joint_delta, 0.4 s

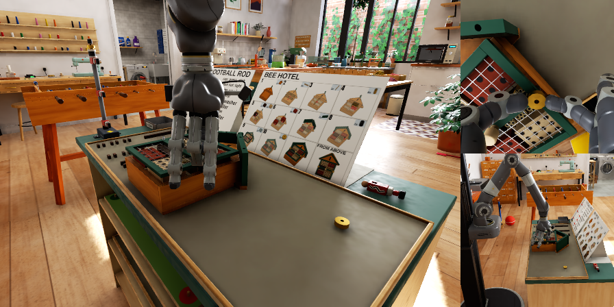R joints -20 32 -15 124 10 30 124, 494 53 108, 1 0 -100, -77 -64 0, 22, tips 0 -25 158, 30 99 176, 0 21 161, -30 103 173. Torso joints 768. Camera 186 -328 309, 67 65 -36, 69 -72 0

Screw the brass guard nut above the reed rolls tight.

R615492626499354488104507t500498500i500511494m500504499r500506497
